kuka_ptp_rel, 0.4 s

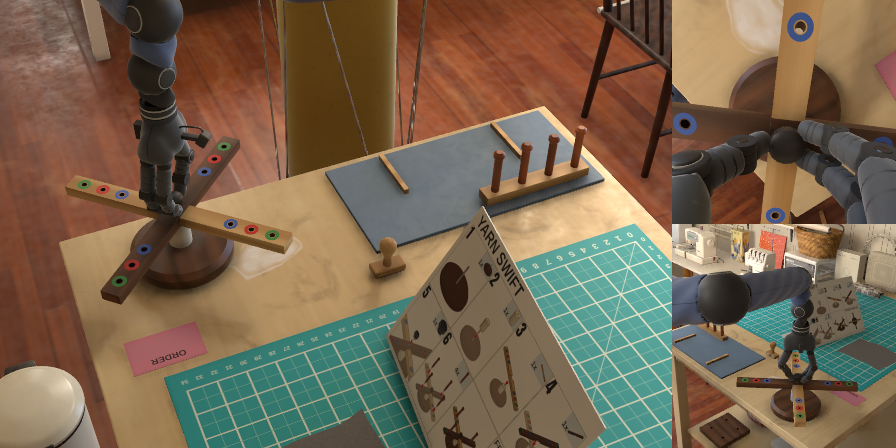R joints 113 50 -120 94 -77 13 159, 805 -433 1040, 1 0 -100, 89 -45 1, 23, tips 0 -23 176, 15 23 178, -15 22 178. Torso joints 741. Base. Camera 2104 -316 2163, -72 9 -69, 15 99 -2

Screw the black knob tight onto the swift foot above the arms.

PTP_REL {A1 1.40, A2 -0.47, A3 -2.40, A4 0.17, A5 1.43, A6 1.02, A7 -19.10}
GRIP(31.5)
SET_thumb({thumb_x 0.0, thumb_y -10.7, thumb_z 2.2})
SET_index({index_x 0.0, index_y 9.1, index_z 2.3})
SET_middle({middle_x 0.0, middle_y 10.6, middle_z 2.1})
